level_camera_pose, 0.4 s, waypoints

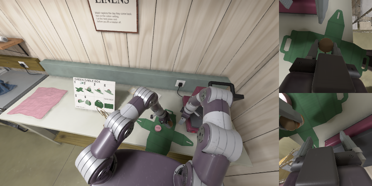R 353 756 408, -5 100 -1, 58 4 82, 94. L 243 774 369, 58 79 -21, -34 1 -94, 46. Base. Camera 871, 0 74 68, 100 0 0
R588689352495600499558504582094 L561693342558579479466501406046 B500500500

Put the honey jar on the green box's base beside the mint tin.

R585691363494600499543503590094 L559696333555579471453500412036
